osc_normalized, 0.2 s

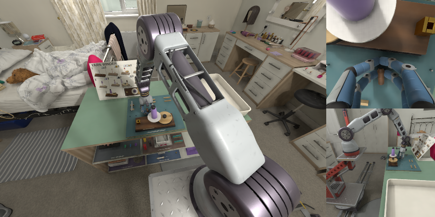R 784 198 815, -19 -2 -98, -14 99 0, 0, tips 18 -7 143, 18 4 141, -18 14 146, -18 -13 146. Base. Head -10 49. Camera 248 176 1456, 65 -11 -75, -17 -98 0

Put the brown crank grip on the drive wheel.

[0.000, -0.054, 0.161, -0.004, 0.163, -0.257, 0.87, 0.000, -0.071, 0.025, 0.000, 0.101, 0.045, 0.000, 0.099, 0.047, 0.000, -0.100, 0.047, 0.000, 0.000, 0.000, 0.000, 0.000]
